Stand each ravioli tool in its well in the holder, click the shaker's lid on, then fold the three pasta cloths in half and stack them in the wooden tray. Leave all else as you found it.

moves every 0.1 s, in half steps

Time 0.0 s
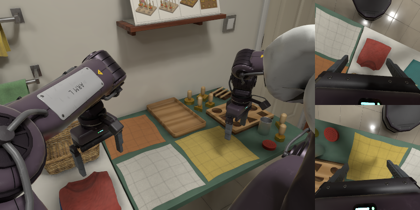C531 R569636425500600500431500428110e617546371 L456613366500600500430500428110e456538289

R500498496 L500498496
R510498502500502500500e494494500
R526496512500504500493e488482494
R544494522500508500500e490480492
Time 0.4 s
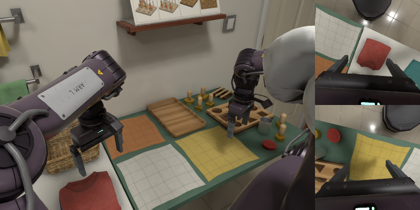C531 R573636428500600500429500430103e617544370 L456613366500600500430500428110e456538289

R562494532500512500494
R570492538502514500500
R572492540502514500495
R572492540500514500500
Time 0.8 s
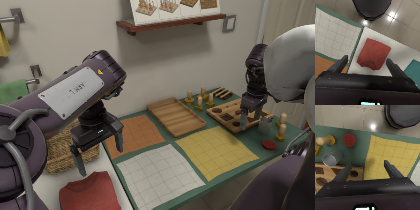C531 R588635437499600500422500438094e617543369 L457613366500600500430500428110e456538289

R572494538500514498495
R572494538500512498500
R572492538500512500496
R572492538502514500500e480506524
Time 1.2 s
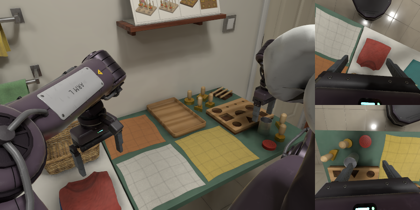C531 R604634446499600499416499446085e615545372 L456613366500600500430500428110e456538289

R572492538502514498500
R562492532502512498500
R546494524500510500500
R526496514
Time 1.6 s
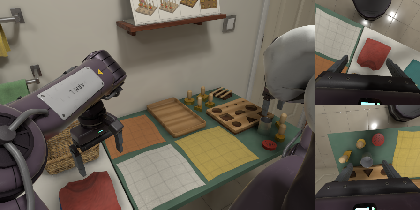C531 R616632454500600499412499453085e611547377 L456613366500600500430500428110e456538289

R510498502502502500497 L500500496
hold
R500496496
hold
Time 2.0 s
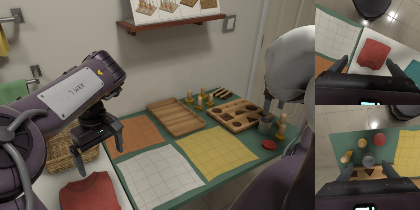C531 R617632454500600500411500453082e611547377 L456613365500600500430500428110e456538289

hold
hold
hold
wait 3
R500496492
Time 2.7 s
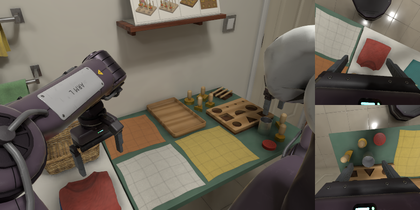C531 R617632454500600500412500453082e611547378 L456613365500600500430500428110e456538289

hold
hold
hold
hold
hold
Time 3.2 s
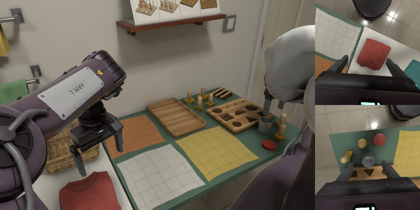C531 R617632453500600500411500453082e611547377 L456613366500600500430500428110e456538289

L500494496
Re496498508 L500490496e504492506
Re498494510 L500486496e504486506
R500500496e500494510 L500482496e502484506
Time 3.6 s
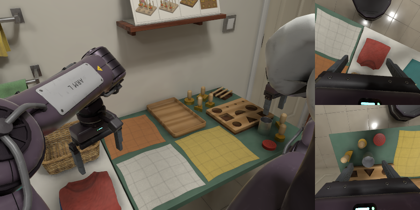C531 R617632453500600500411500454082e611546377 L456610365500600500430500428110e456536289

Re502492510 L500478498e502482508
Re502490510 L500474498e504478508
Re502490510 L502472496e504474506
Re504488512 L502468496e504470506
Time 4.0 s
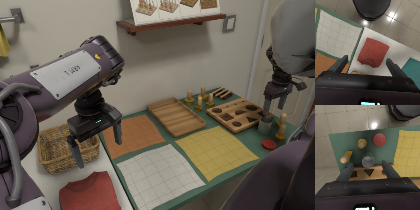C531 R617632454500600500412500453082e613543378 L457605366500600500430500428110e456531289

R500498496e504486512 L500462496e504466506
Re504486512 L500462496e504466506
Re502484512 L500460496e504464506
Re502484514 L500458496e504462506
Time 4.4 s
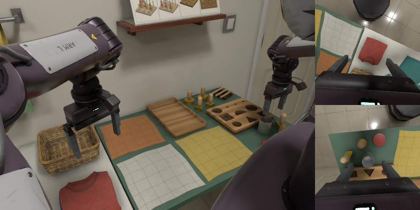C531 R617632453500600500412500453082e615539380 L457596366500600500430500428110e456522289

Re502484514 L500456496e504462506
Re502486514 L500456496e506462506
Re500486512 L500456496e506462506
Re500486512 L500456496e508462508
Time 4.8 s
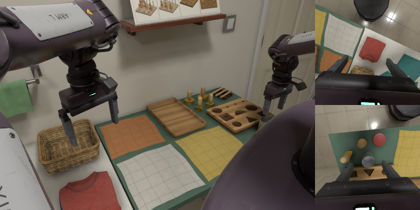C531 R617633454500600500411500453082e616534381 L456587366500600500430500428110e456513289

Re500488512 L500456496e508462508
Re498488512 L500456496e506462508
Re498486514 L500458496e504462508
Re498486514 L500462496e502462508
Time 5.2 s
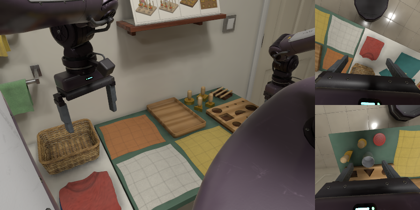C531 R617632454500600500412500453082e616531383 L456577366500600500430500428110e456504289

Re498488512 L500464496e502462506
R500496494e496488512 L500466496e502464506
Re496492510 L500470496e502470508
Re496494510 L502472496e504476508
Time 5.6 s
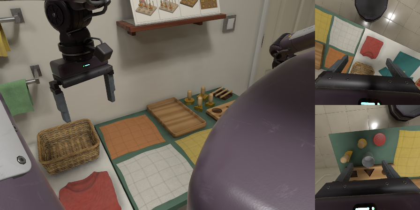C531 R617633454500600500411500453082e616527385 L456570366500600500430500428110e456496289

R500496494e496496508 L502476496e506480506
Re496496506 L500480496e506484506
L500484496e506488506
L500488496e506492508
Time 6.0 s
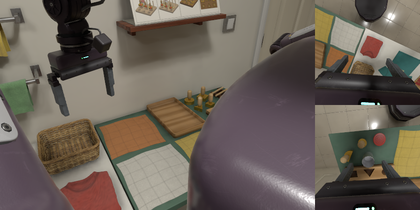C531 R617633454500600500411500453082e616526386 L456566366500600500430500428110e456491289

L500492496
hold
hold
hold
R500494492
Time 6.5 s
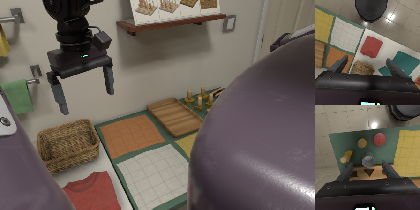C531 R617633454500600500411500453082e616525386 L456565366500600500430500428110e456491289

hold
R502496490 B500498501
R502496486 B501497502
R502496486 B501497502
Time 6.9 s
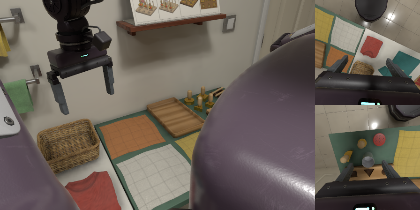C531 R617632454500600500412500453082e617525386 L457565366500600500431500428110e456491289

R502496486500502500500 B501496502
R502496482 B501495503
R502496480 B502494504
R502496478 B502493504
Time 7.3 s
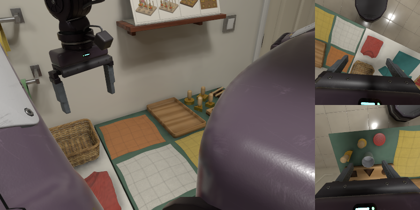C531 R617632454500600500412500453082e618523387 L457565367500600500431500427110e457491291

R504496476500502500500 B502493504
R504496476 B502492505
R504496474500502500500 B502491506
R504496474500502500500 B502490506
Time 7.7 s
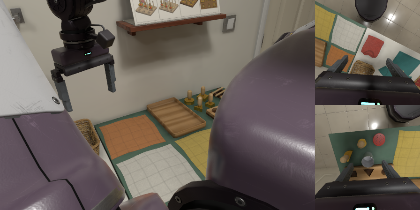C531 R617632454500600500412500453082e620519389 L457565369500600500433500426110e459491292

R504498472500502500500 B502490506
R506498470500504500500 B503489506
R506496470 B503489507
R504498468500502500500 B503488508
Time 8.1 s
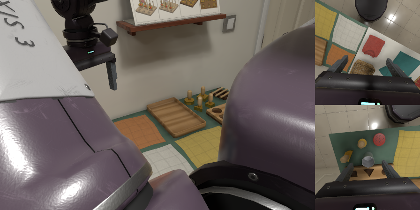C531 R617632454500600500412500453082e621515392 L458565372500600500434500425110e461491295

R504498466500504500500 B503487508
R506496466 B504487508
R508498464500502500500 B504487508
R506498462500504500500 B503486508
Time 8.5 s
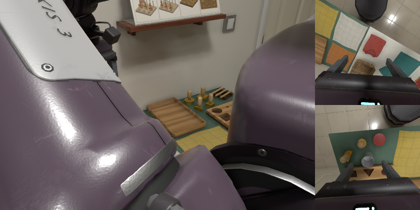C531 R616632453500600500412500453082e622511396 L458565375500600500436500423110e463491298

R506496464 B503485509
R508498462500504500500 B504485509
R508498462500504500500 B504485509
R506498460500504500500 B504484510
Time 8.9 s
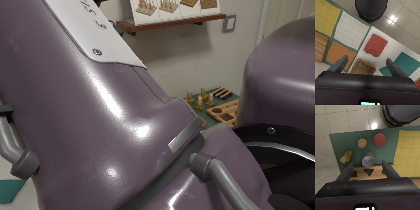C531 R617632454500600500412500453082e624507400 L459565378500600500438500421110e466491302

R506498460 B504484510
R508498460500504500500 B504484510
R506498458 B504484510
R508498458500504500500 B504484510
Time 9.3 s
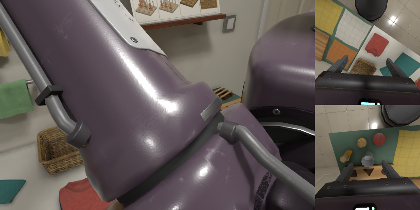C531 R616632454500600500412500453082e625503405 L459565382500600500441500419110e469491306

R506498458500504500500 B504484510
R508498458500504500500 B505483510
R506498458500504500500 B505483510
R508498460500504500500 B504483510
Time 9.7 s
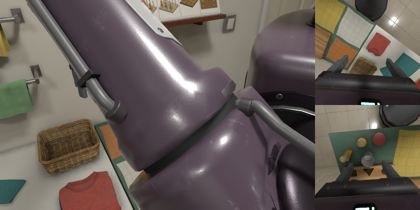C531 R616632454500600500412500453082e625499411 L460565386500600500443500418110e472491310

R508498460 B504484510
R508498458500504500500 L502498494 B504484510
R506498458500504500500 B504484510
R506496460500504500500 B504484510
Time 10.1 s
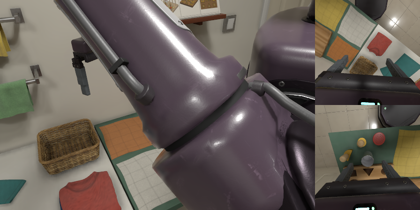C531 R616632454500600500412500453082e626497416 L460565390500600500446500416110e474491314

R508498462500504500500 B504485509
R508500464500504502500 B504485509
R506498462 B504485509
R506498464500502500500 B503485509
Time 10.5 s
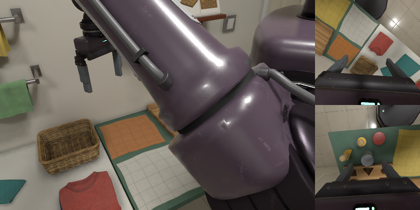C531 R616632455500600500412500452082e626494421 L460565393500600500448500415110e476491318

R508498464500504500500 B503486509
R508498464500504500500 B503486509
R506498466500504500500 B504487508
R504498468 B503487507
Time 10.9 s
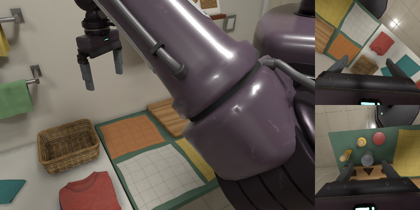C531 R616632455500600500412500453082e625492426 L460565396500600500451500413110e478491322

R504498470500502500500 B503488507
R506498470500502500500 B503489507
R506498472500502500500 B503489507
R506498474500504500500 B503490506
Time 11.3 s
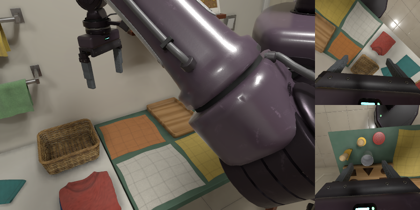C531 R616632455500600500412500452082e625491431 L460565399500600500452500412110e480491325

R506500476 B502491506
R504500476500502500500 B502491505
R504498478 B502492505
R506498482 B502493504
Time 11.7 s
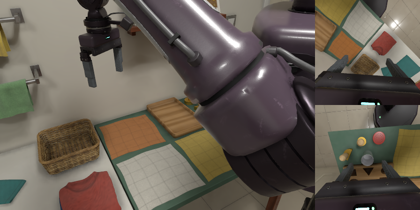C531 R616632455500600500412500452082e624490434 L460565401500600500454500411110e481491328

R504498482500502500500 B502493504
R502498484 B501494504
R502498486 B501495503
R504498488 B501496502
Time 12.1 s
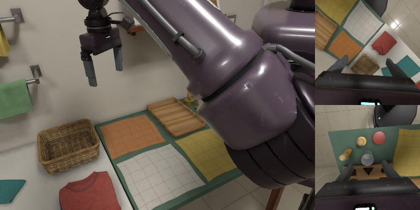C531 R616632455500600500412500452082e624489437 L460565402500600500455500411110e482491329

R504498490 B501497502
R502498492500502500500
R500498492 B500498501
hold
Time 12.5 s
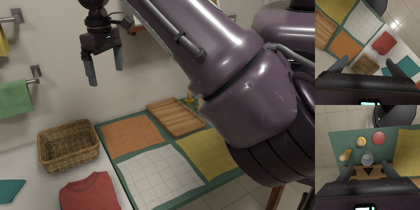C531 R615632455500600500412500452082e624489437 L460565403500600500455500411110e482491330

hold
hold
hold
hold
R500512500500500500497
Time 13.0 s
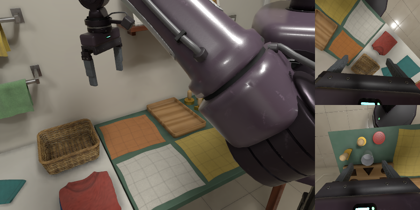C531 R616632455500600500412500452082e624489438 L460565403500600500455500411110e482491330

R498530504
R498546506500502500500
R498558508502502500500
R498564504
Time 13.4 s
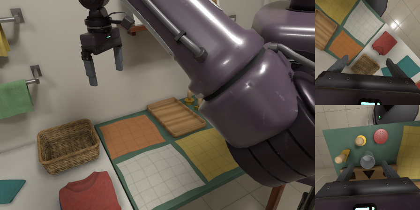C531 R615642457500600500412500453079e626498446 L460565403500600500455500411110e482491330

R498562500502500500489
R500548498
R500534496
R500518498
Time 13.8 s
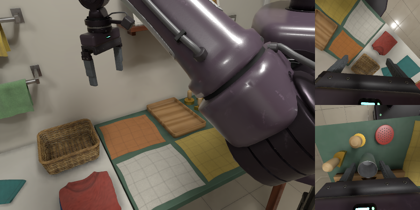C531 R615653457500600500412500453068e626509453 L460565403500600500455500411110e482491330

hold
hold
R500498496500500500460
R500498496500500500460
R500498498500500500460
